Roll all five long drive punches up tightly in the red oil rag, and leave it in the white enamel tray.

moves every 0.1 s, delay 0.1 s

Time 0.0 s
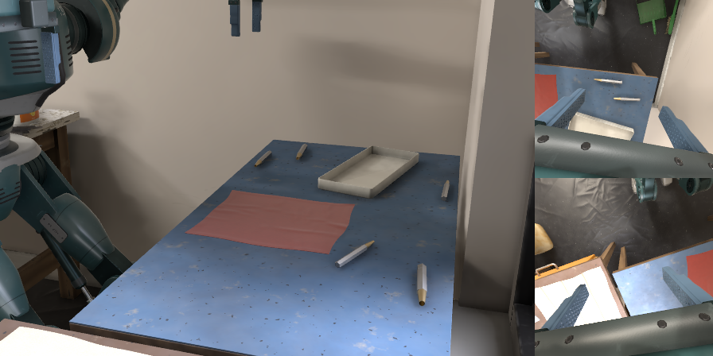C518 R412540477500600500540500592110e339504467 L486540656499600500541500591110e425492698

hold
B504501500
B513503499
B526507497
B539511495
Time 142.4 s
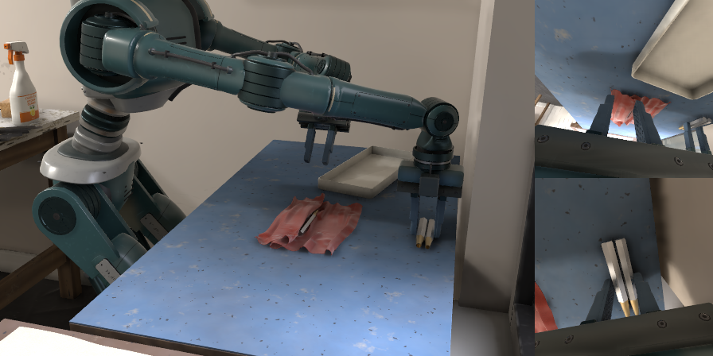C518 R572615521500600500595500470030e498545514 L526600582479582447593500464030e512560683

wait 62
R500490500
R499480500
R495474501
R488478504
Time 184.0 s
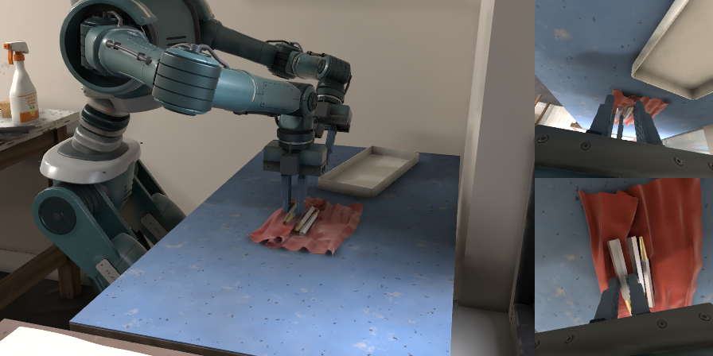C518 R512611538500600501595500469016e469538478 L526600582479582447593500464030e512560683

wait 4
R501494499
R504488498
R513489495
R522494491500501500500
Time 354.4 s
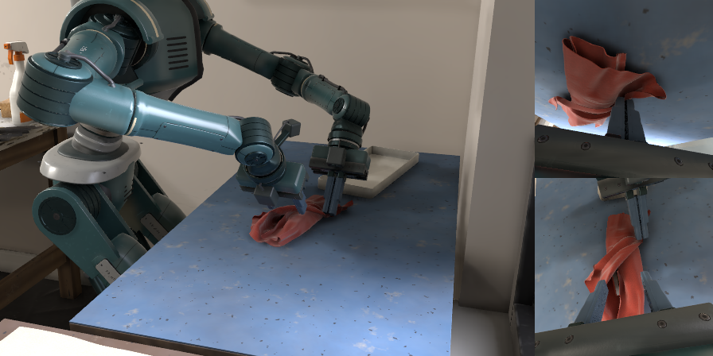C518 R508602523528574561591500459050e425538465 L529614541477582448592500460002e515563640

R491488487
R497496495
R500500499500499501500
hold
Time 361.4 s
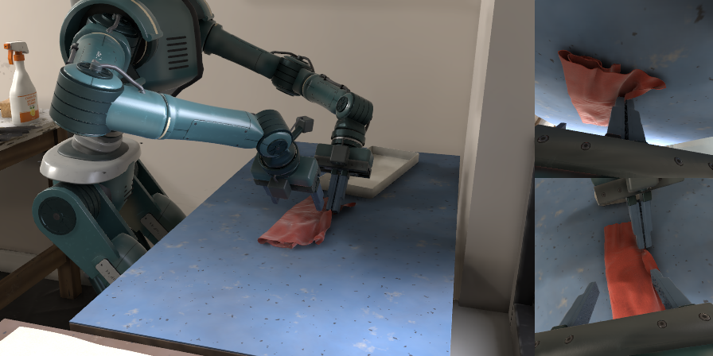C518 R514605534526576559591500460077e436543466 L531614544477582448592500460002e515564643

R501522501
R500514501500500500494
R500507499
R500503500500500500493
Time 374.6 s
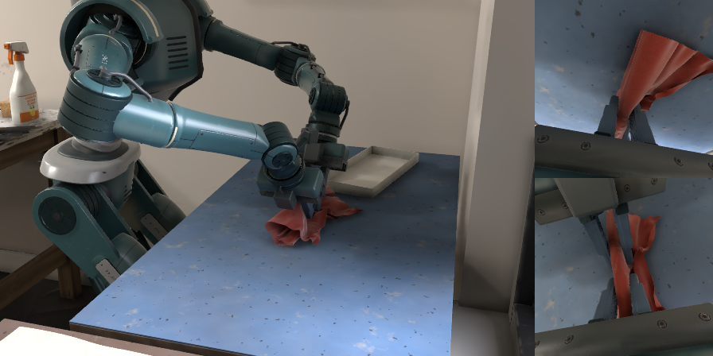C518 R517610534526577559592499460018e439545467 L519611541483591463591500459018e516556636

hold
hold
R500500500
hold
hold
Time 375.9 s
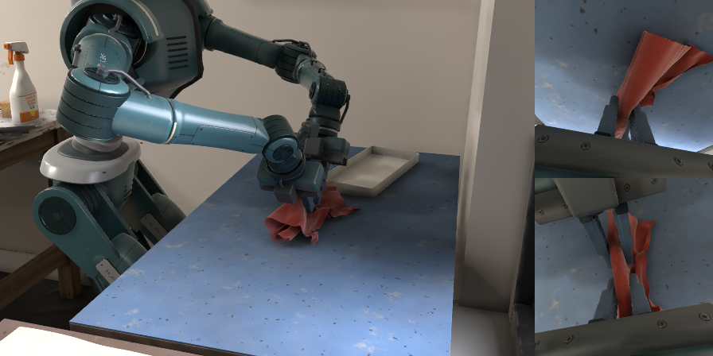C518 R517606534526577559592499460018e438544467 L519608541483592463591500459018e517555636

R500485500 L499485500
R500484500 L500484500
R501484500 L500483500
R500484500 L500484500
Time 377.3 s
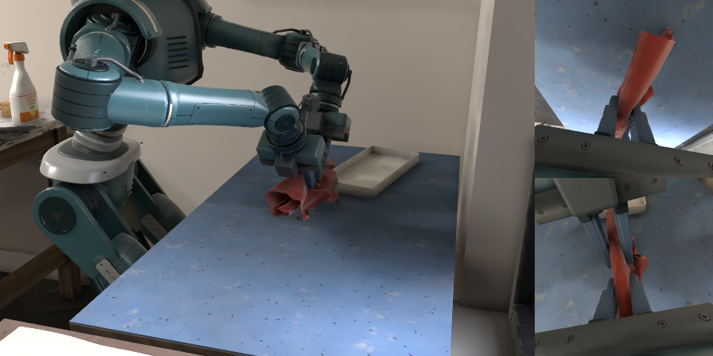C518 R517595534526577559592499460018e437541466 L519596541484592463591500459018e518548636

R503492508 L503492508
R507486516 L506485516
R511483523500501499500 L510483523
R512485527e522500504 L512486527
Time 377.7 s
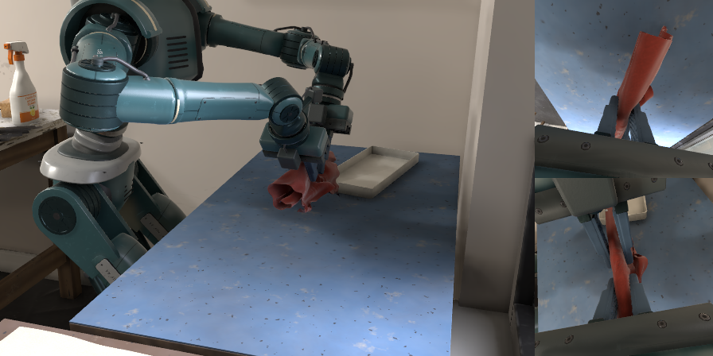C518 R518591538526577559592499460018e439541466 L521592545484592463591500460018e519547639

R515490534e531500507 L515490534500502500500
R518494541501501500500 L518494541
R520498544501502500500 L520498545500502500500
R521499545500503500500 L520499546500502500500e500499540
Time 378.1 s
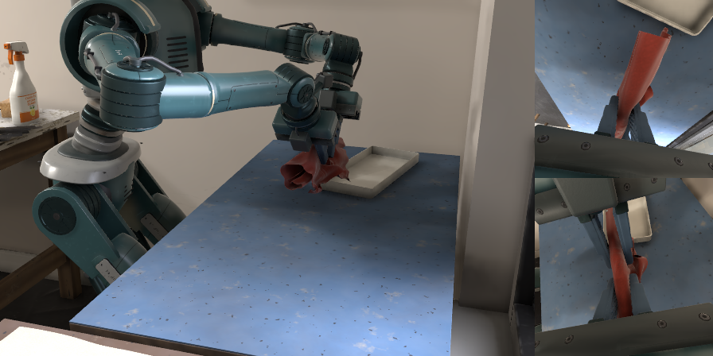C518 R525588553527576559591500458018e451542470 L528589560483592463591500458018e521546652

R520499545500503499500 L520500546500502500500e498498538
R520498545500503499500 L520499546500503500500e496499536
R520499545 L520499545e494500535
R521499545500502500500 L520500546501502500500e493501532
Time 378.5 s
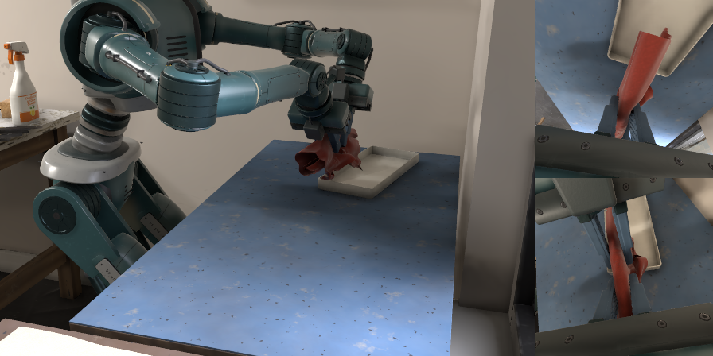C518 R533588573529576557589499455018e470544479 L536589579482591464589500455018e520546668

R521499545500503499500 L520500546500502500500e492498532
R521499545500503499500 L520500546500503500500
R521499544 L520499545
R521499544500502500500 L520500545501502500500
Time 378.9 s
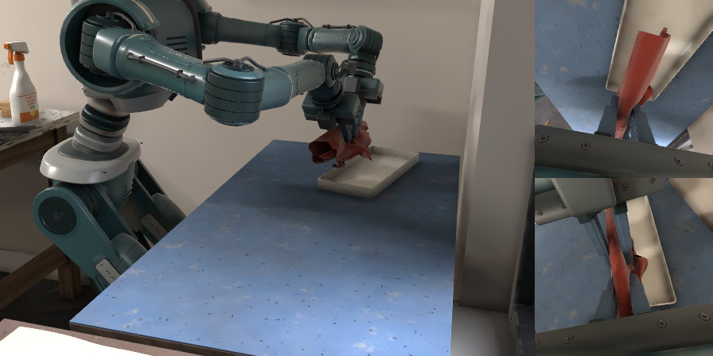C518 R542588592531577556588499453018e486545493 L545589599481591464588500452018e517545682

R520499543500503499500 L519500544501503500500
R518499540500503499500e521499538 L517500541
R514499530e515497530 L513499532500502500500
R511499520500502499500e509498520 L509499522
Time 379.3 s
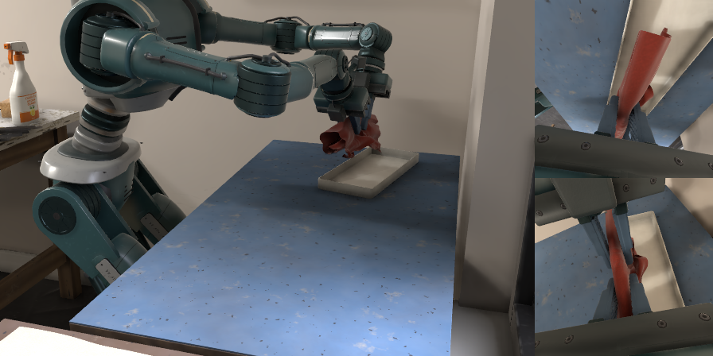C518 R549588610532577555587499450018e496546510 L553589616479591465587500450018e513545690

R506499509e504498509 L505500511
L501500504
hold
hold
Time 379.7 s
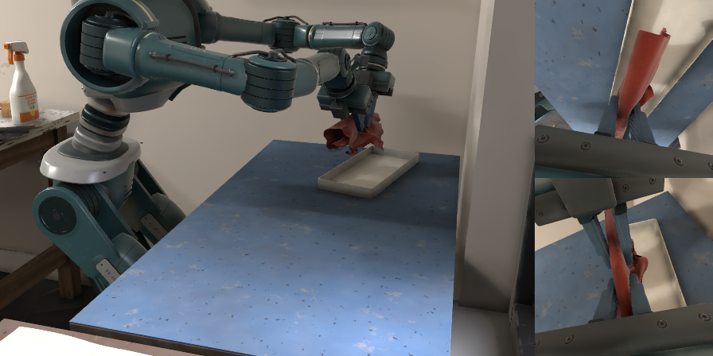C518 R551588614533576555586499449018e499545516 L555589621479591465586500449018e512545693

hold
hold
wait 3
R508502494 L507503496501501500500
R516505490 L515506492
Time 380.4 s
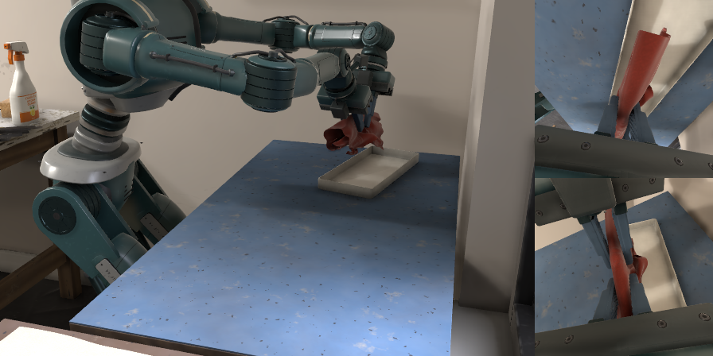C518 R551588614534576555586499449018e499545516 L555589621479591465586500449018e512545693

R521508486500501500500 L520509489
R520509486 L520510489500501500500
R514512490 L513512492
R506514495 L505515497501501500500
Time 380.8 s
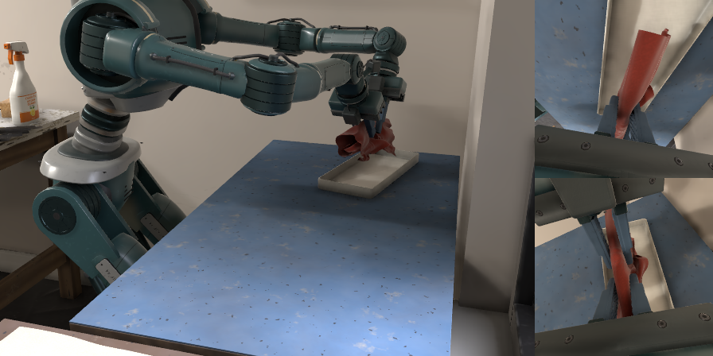C518 R558591611534576555586499449018e499547517 L562592617479591465586500448018e516546685

R498516499 L498517502
R494518501500501499500 L493518504e496505507
R492519503 L491519505
R492519503 L491519505
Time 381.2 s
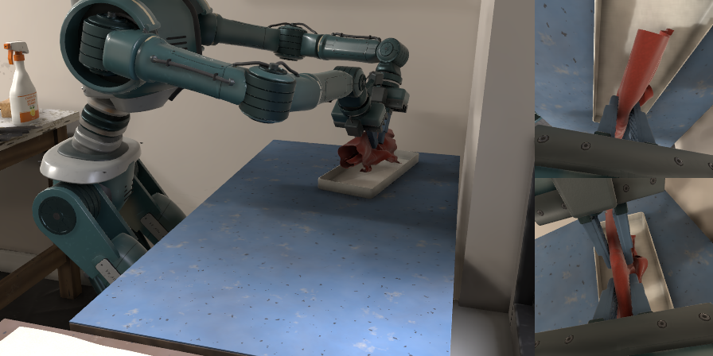C518 R559598611534576555586499448018e498551518 L562599617479591465585500448018e516548684

R493515502 L492516504
R495512500500500500500 L494513503
R497509499 L496510502
R498508499 L498509501
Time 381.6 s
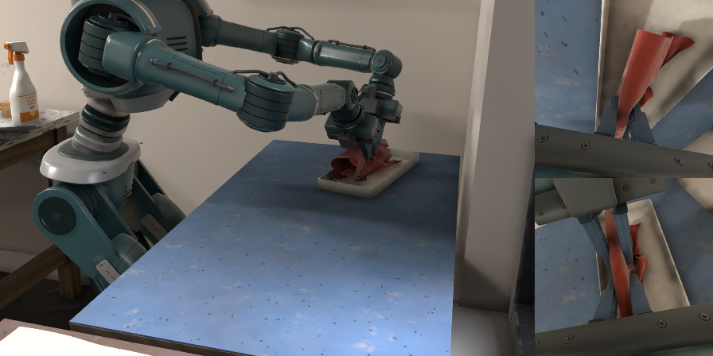C518 R556605612534576555585499448018e498554518 L560606618479591465585500448018e514551687

R499505498
L499502500
hold
R500499498
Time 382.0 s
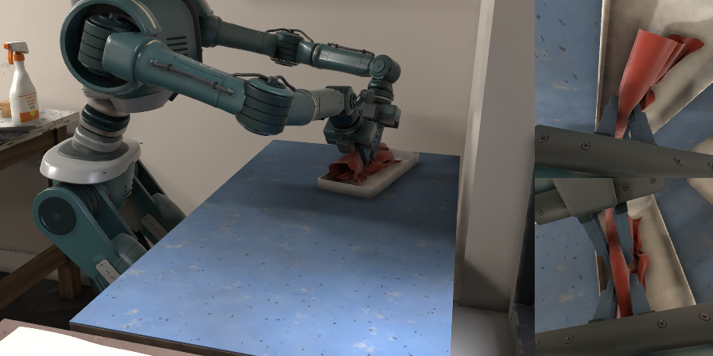C518 R555607613534576555585499448018e497556518 L559608619478591465585500448018e513552687

hold
hold
hold
hold
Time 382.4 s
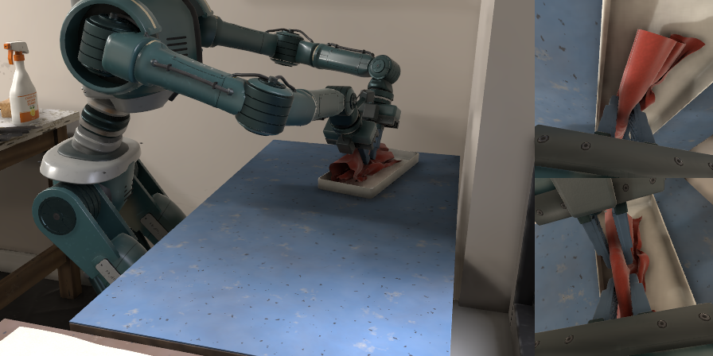C518 R555607612534576555585499448018e497556518 L559608619478591465585500448018e513553687

hold
hold
hold
hold
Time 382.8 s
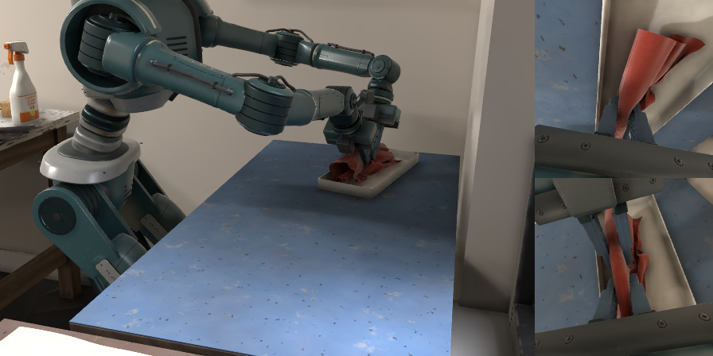C518 R555607612534576555585499448018e497556518 L559608619478591465585500448018e513553687

hold
R500501498 L499502501
R500504498500500500540 L499504501
R500503498500500500540
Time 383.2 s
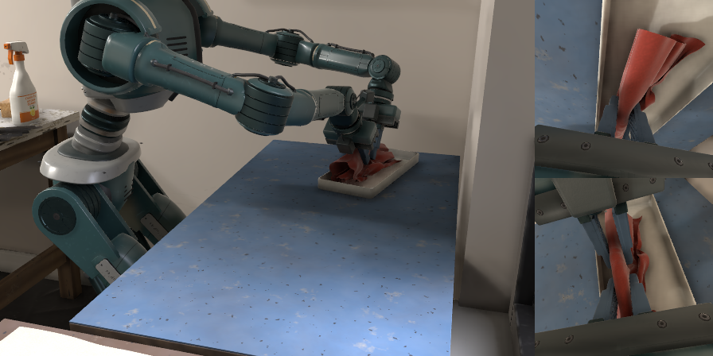C518 R555607612534576555586499448018e497556518 L559608619478591465585500448018e513553687

R500501499500500500540 L500501500
R499501500500500500540
R499501500500500500540
R499500500500500500539
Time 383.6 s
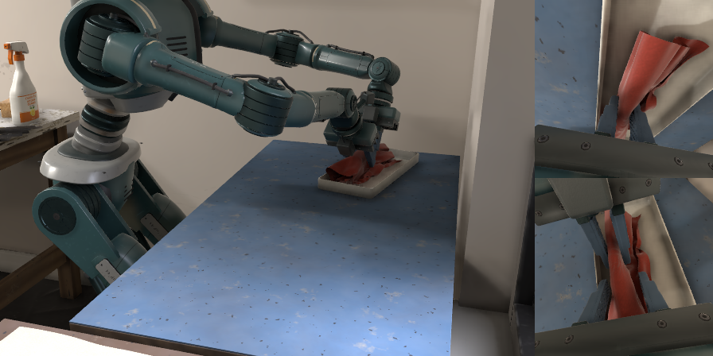C518 R556608612534576555585499448048e497556518 L559610619478591466585501447018e513553687

R500500500
hold
L500499500
hold
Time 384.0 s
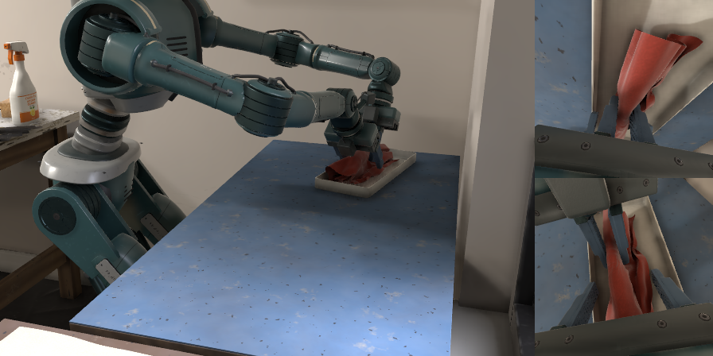C518 R556608612535576555585499448084e497556518 L559610619478591466585501447018e513553686

R498500500500500501500
R497498498500500506500
R496495495501500510500
R496492494502499513500
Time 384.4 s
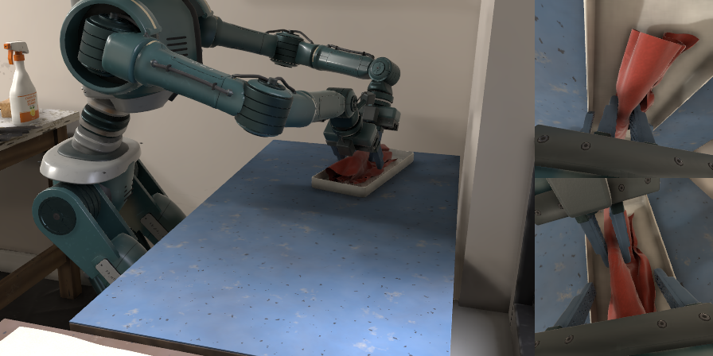C518 R555608612532577555585502448087e497556518 L559610619478591466585501447018e513553687

R494494492502499514500
R492494494502499513500
R491496494501499513500
R491498495500498513500
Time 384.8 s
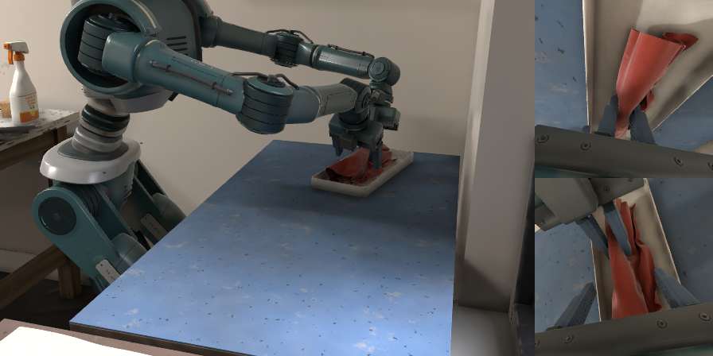C518 R553605609516580557584520449087e497555518 L559610619478591466585501447018e513553687

R491498496500498511500
R494499498500499507500
R497500499
hold
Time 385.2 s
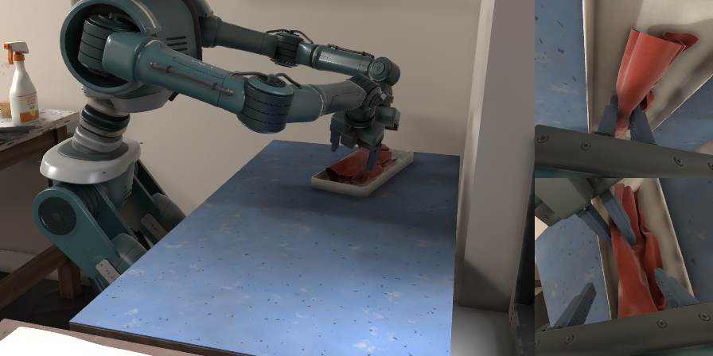C518 R549604607502582558581532451087e498555519 L559610619478591466585501447018e513553687

hold
R504502510
R508505519
R507508518
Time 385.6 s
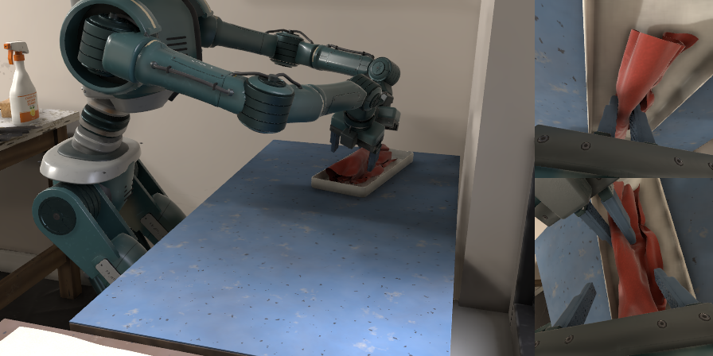C518 R550605608502582558581533451087e498555521 L559610619478591466585501447018e513553687

R504510508
R503510500500500499500
R505508497
R507504496499501498500
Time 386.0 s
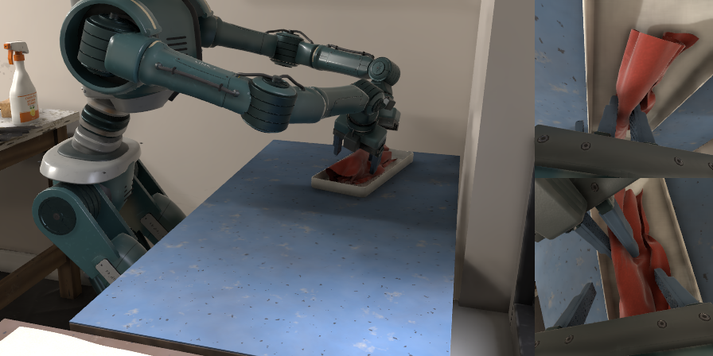C518 R552608613502582558581532451087e499557526 L559610619478591466585501447018e513553687

R508502495
R506500495499500498500
R504495497
R500488500500500499500
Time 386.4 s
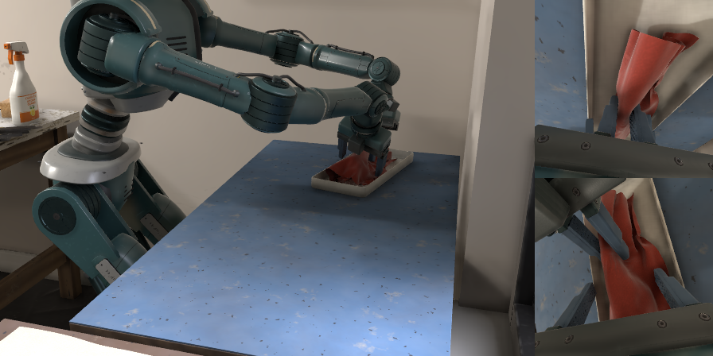C518 R555609611504582557582530451087e499557527 L559610619478591466585501447018e513553687

R497482503501501499500
R497487502
hold
hold
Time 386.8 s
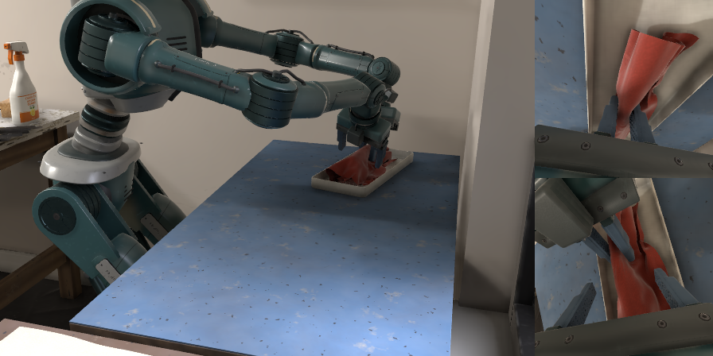C518 R554604612506582557582529450087e500554525 L559610619478591466585501447018e513553687

hold
R500501501500500495468
R501502501500500490500
R501502500499501488500
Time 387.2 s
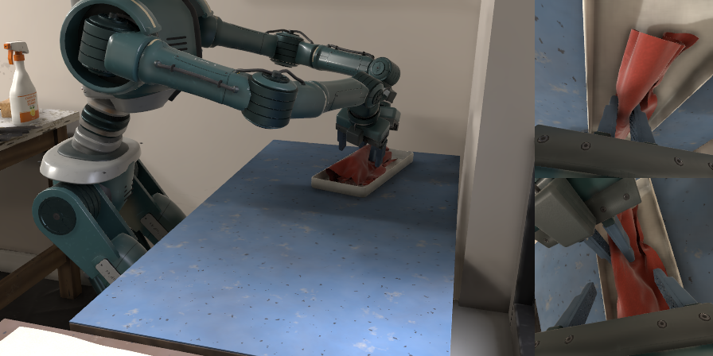C518 R554604612510582557583525450081e499554524 L559610619478591466585501447018e513553687

R502501500499501487500
R502501501499501487500
R502502501499501487500
R501503500499501489500
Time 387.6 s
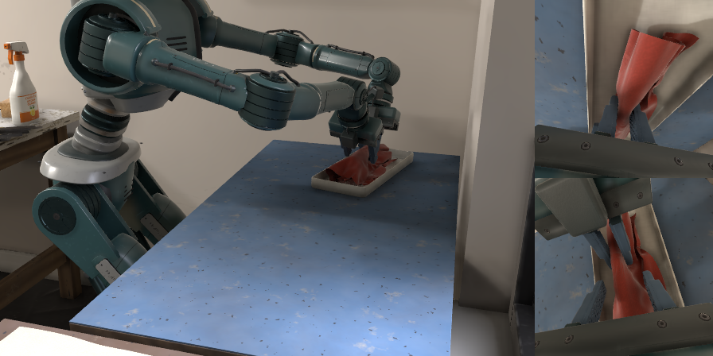C518 R555605612526579556585509448055e498554520 L559610619478591466585501447018e513553687

R500504500499500492500
R500507500499500495500
R500508500500500498500e500501501
hold
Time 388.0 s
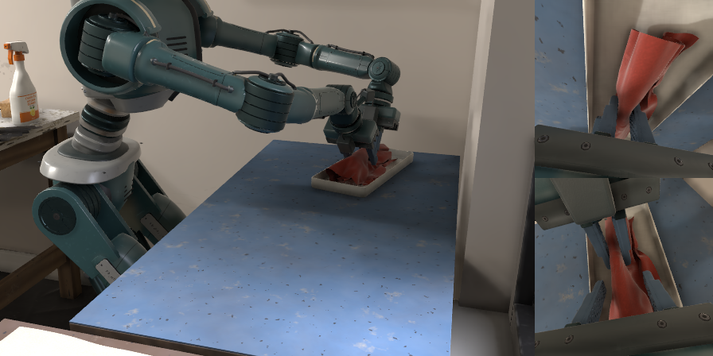C518 R555607612534576555585499448055e497555518 L559610619478591466585501447018e513553687

R500501500
hold
R500500500500500500460
R500500500500500500460
